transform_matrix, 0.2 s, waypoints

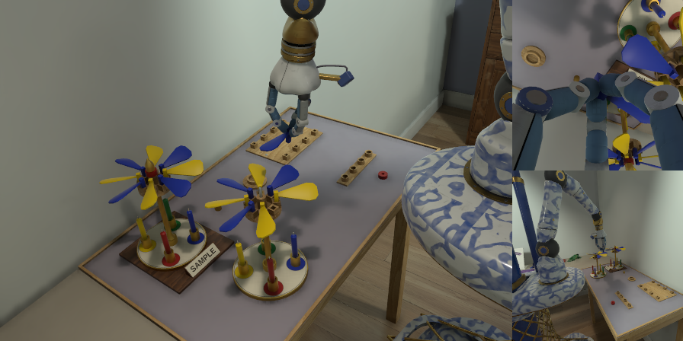R 405 212 280, 12 7 -99, -11 99 6, 2, tips 0 -6 145, 10 4 146, -9 4 146. Base. Camera -152 776 761, 62 -52 -59, -69 -71 -10
matrix: -0.986 -0.113 0.123 0.405 -0.105 0.992 0.070 0.212 -0.130 0.056 -0.990 0.280; gripper: 0.002; thumb: 0.000 -0.006 0.145; index: 0.010 0.004 0.146; middle: -0.009 0.004 0.146
base: 0.000 0.000 0.000

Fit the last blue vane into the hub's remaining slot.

matrix: -0.848 -0.522 0.093 0.389 -0.520 0.853 0.047 0.244 -0.104 -0.009 -0.995 0.294; gripper: 0.000; thumb: 0.000 -0.002 0.143; index: -0.002 0.001 0.140; middle: 0.003 0.001 0.140
